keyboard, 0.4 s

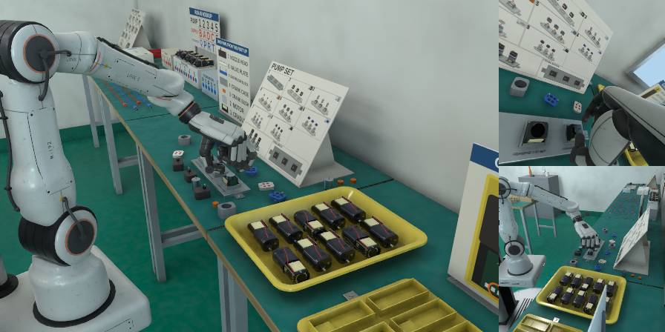R -64 538 1117, 8 100 -6, 99 -8 -6, 15, tips 25 41 154, 24 92 157, 9 63 92, -14 60 82, -32 58 75. Base. Camera 585, -1 42 91, 100 2 0

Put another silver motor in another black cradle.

> a55 r14 s3 i2 j3 z2 thumb 0 -1 0 index 0 1 0 middle -1 -1 11 ring 0 -2 9 little 1 -3 6
